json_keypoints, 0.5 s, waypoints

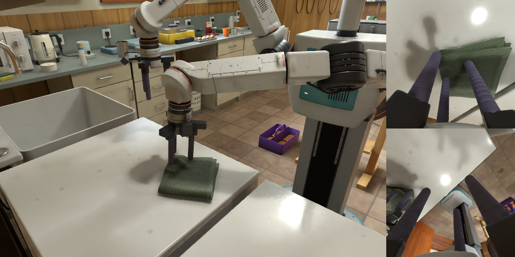R 559 -450 173, 0 0 -100, 0 -100 0, 81. L 651 -231 40, 4 -6 -100, -65 76 -7, 58. Camera 1100 282 488, -63 -63 -46, -70 72 -2
{"right": {"points": [559.1, -449.4, 293.2, 558.8, -398.8, 173.2, 558.9, -500.3, 173.3]}, "left": {"points": [645.8, -224.5, 159.7, 625.5, -201.7, 37.3, 676.0, -260.8, 42.7]}}

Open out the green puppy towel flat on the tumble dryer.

{"right": {"points": [558.2, -393.0, 278.1, 565.1, -344.5, 158.0, 552.5, -442.1, 158.2]}, "left": {"points": [635.1, -169.8, 213.9, 619.8, -136.1, 92.3, 655.7, -211.9, 95.8]}}
